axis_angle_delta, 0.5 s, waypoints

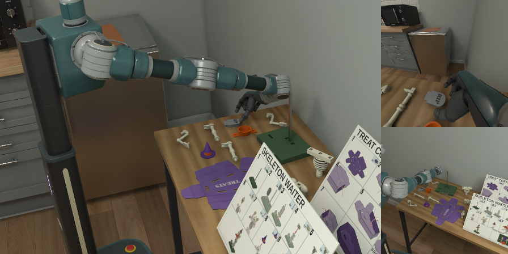R 583 -98 860, -57 20 -79, 32 95 1, 37, tips 15 11 125, 15 82 125, 6 43 74, -10 40 66, -21 39 59. Base. Camera -353 -1643 1903, 36 78 -51, 88 -47 -8

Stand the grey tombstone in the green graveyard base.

position: -0.3 0.0 -0.7; rotation: -0.34 -0.53 -0.78 0.6; gripper: 3.7; thumb: 0.0 0.0 0.0; index: 0.0 0.0 0.0; middle: 0.0 0.0 0.0; ring: -0.1 0.0 0.0; little: 0.1 0.0 0.1
base: 0.0 0.0 0.0
